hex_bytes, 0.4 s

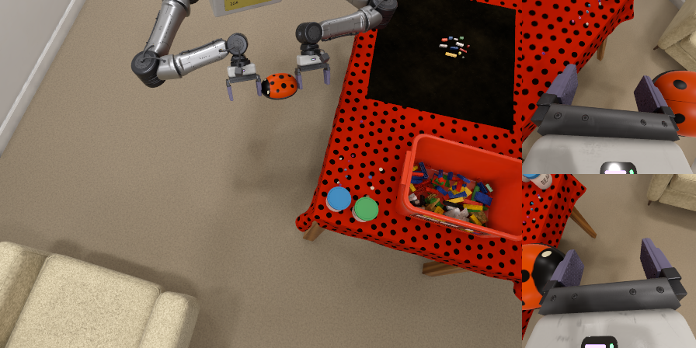R -13 1239 711, 16 64 -75, -98 0 -20, 91. L 235 1239 763, 17 64 -75, -98 0 -22, 91. Base. Camera 2187, 3 95 32, 100 -4 0

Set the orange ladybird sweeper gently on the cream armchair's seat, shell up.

80080080080080080000080080080080080080000081B7EB7E6
